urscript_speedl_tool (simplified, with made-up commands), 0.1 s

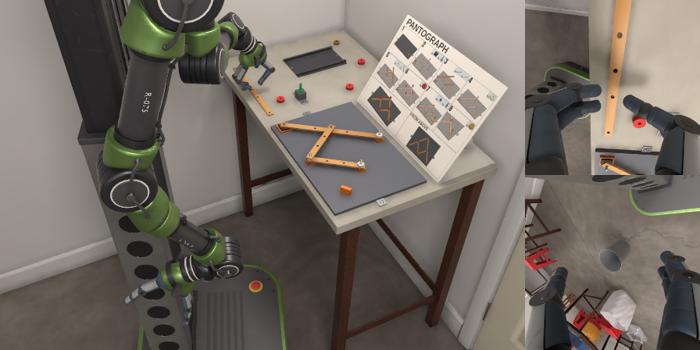R -297 1151 760, -51 85 -14, 85 52 -1, 126, tips 0 -75 146, 12 74 147, -12 74 147. L -67 1034 1512, 0 100 0, 91 0 41, 27, tips 0 22 129, 12 -22 131, -12 -22 130. Base. Camera 1869, -3 69 73, 100 4 0

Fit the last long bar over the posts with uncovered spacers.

right: speedl(in_tool([0.000, 0.000, 0.000, 0.00, 0.00, 0.00]), a=5)
right: rq_move(0)
right: set_thumb([0.000, 0.000, 0.000])
right: set_index([0.000, 0.000, 0.000])
right: set_middle([0.000, 0.000, 0.000])
left: speedl(in_tool([0.011, 0.000, 0.067, 0.00, 0.00, 0.00]), a=5)
left: rq_move(200)
left: set_thumb([0.000, 0.000, 0.000])
left: set_index([0.000, 0.000, 0.000])
left: set_middle([0.000, 0.000, 0.000])
set_base([0.000, 0.000, 0.00])
